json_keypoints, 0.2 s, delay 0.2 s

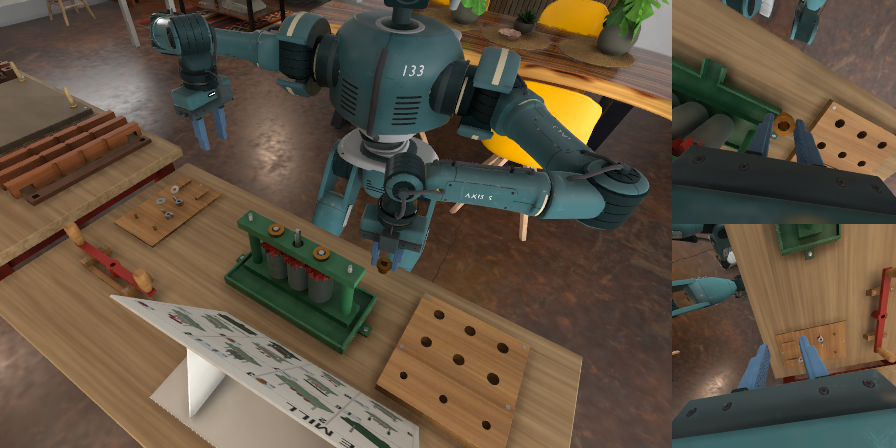R 310 -306 1027, 1 0 -100, 99 -16 1, 41. L 388 124 916, 1 0 -100, -9 100 0, 29. Base. Camera 846 181 1475, -66 -24 -72, -38 92 5
{"right": {"points": [308.9, -305.9, 1147.2, 279.9, -301.0, 1027.0, 340.1, -310.5, 1027.5]}, "left": {"points": [387.2, 124.3, 1036.2, 385.6, 148.4, 916.1, 390.0, 99.7, 916.3]}, "base": [0.0, 0.0, 0.000]}

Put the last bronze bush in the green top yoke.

{"left": {"points": [415.6, 59.1, 1103.1, 414.3, 69.1, 983.1, 418.1, 49.0, 983.1]}, "base": [-0.1, -0.2, 0.000]}
